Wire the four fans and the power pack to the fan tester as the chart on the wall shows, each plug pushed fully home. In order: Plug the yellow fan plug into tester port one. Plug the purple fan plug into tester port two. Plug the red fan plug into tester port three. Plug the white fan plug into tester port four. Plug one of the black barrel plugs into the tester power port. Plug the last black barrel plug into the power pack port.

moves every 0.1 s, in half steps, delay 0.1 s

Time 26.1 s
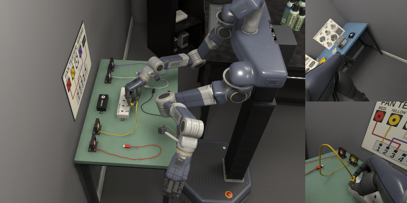C549 R469815520488587453406475476005t515532624i516558626m507544565r490543557l478541552e559804595 L517779390500600501542499591096t515512623i521394624m504394625r487393622l472396602e515767476

R473504513475522482500
R474506515475522482500
R476510514477522481500e489496500
R478514514477520481500
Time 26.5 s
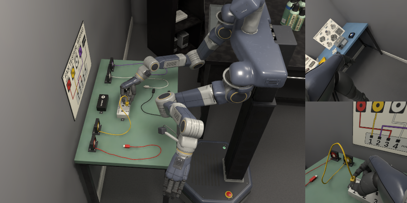C549 R463816522491579439401486496005t515532624i516558626m507544565r490543557l478541552e558803593 L517779390500600501542499591096t515512623i521394624m504394625r487393622l472396602e515767476

R478524514484514487500
R479530511491510493500t502509498i501492498m500500501r500500501
R486530508
R495526504
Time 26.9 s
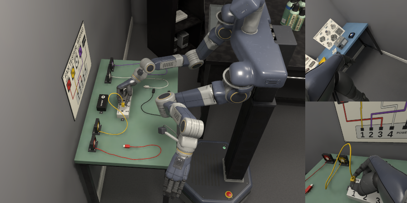C549 R457821524492572431400497509005t515532624i516558626m507544565r490543557l478541552e556803593 L517779391500600501542499591096t515512623i521394624m504394625r487393622l472396602e515767476

R503514501500500500500
hold
hold
hold
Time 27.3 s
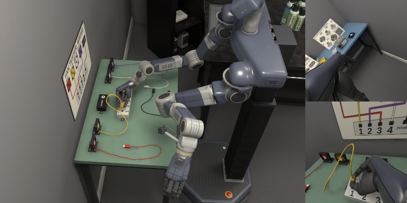C549 R457824525492571430400498509004t516532625i516559627m507544566r490543558l478541552e557803593 L517779390500600501542499591096t515512623i521394624m504394625r487393622l472396602e515767476

hold
hold
R504504498500496511500
R506510498500494522500
R506514500502496521500
